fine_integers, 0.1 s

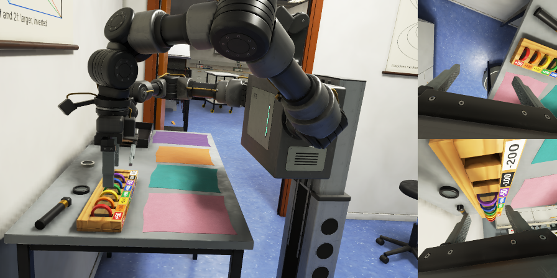R 575 -76 98, 6 70 -71, -100 1 -7, 73. L 559 327 213, 0 0 -100, 0 -100 0, 110. Base. Camera 499 1008 464, -19 -95 -25, -98 18 9
57520,-7579,9832,-17528,17221,6476,7257,55947,32653,21263,31415,0,-2,11000,0,0,0

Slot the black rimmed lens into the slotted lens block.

57976,-8100,11312,-18577,15817,5982,7257,55968,32672,21246,31415,0,-2,11000,-1,0,2
